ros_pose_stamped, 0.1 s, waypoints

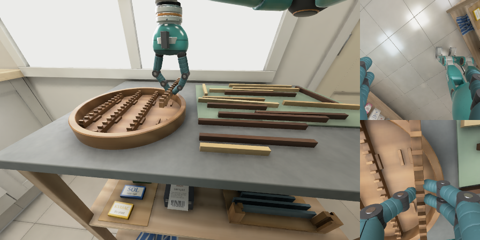R 433 -299 85, 0 0 -100, -85 -52 0, 7, tips 0 -12 145, 12 12 147, -12 12 146. L 321 403 312, 0 -1 -100, 0 -100 1, 126, tips 0 75 145, 12 -74 147, -12 -74 147. Base. Head -46 33. Camera 170 -64 196, 59 -61 -54, -72 -70 0
right_pose: {position: {x: 0.4330, y: -0.2992, z: 0.0855}, orientation: {x: -0.872, y: 0.489, z: 0.001, w: 0.001}}
right_gripper: {position: 0.0068}
right_thumb: {thumb_x: 0.0000, thumb_y: -0.0120, thumb_z: 0.1451}
right_index: {index_x: 0.0115, index_y: 0.0117, index_z: 0.1465}
right_middle: {middle_x: -0.0115, middle_y: 0.0121, middle_z: 0.1464}
left_pose: {position: {x: 0.3206, y: 0.4028, z: 0.3123}, orientation: {x: 1.000, y: 0.001, z: -0.001, w: 0.003}}
left_gripper: {position: 0.1261}
left_thumb: {thumb_x: 0.0000, thumb_y: 0.0751, thumb_z: 0.1454}
left_index: {index_x: 0.0115, index_y: -0.0741, index_z: 0.1465}
left_middle: {middle_x: -0.0115, middle_y: -0.0741, middle_z: 0.1465}
base: {forward: 0.0000, left: 0.0000, turn_left: 0.000}
head: {pan: -0.800, tilt: 0.567}

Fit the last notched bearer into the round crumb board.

right_pose: {position: {x: 0.4341, y: -0.2696, z: 0.0737}, orientation: {x: -0.901, y: 0.433, z: 0.000, w: 0.000}}
right_gripper: {position: 0.0000}
right_thumb: {thumb_x: 0.0000, thumb_y: 0.0005, thumb_z: 0.1393}
right_index: {index_x: 0.0115, index_y: 0.0000, index_z: 0.1417}
right_middle: {middle_x: -0.0115, middle_y: 0.0020, middle_z: 0.1425}
left_pose: {position: {x: 0.3210, y: 0.4030, z: 0.3119}, orientation: {x: 1.000, y: 0.001, z: -0.001, w: 0.003}}
base: {forward: 0.0003, left: 0.0000, turn_left: 0.001}
head: {pan: -0.799, tilt: 0.567}
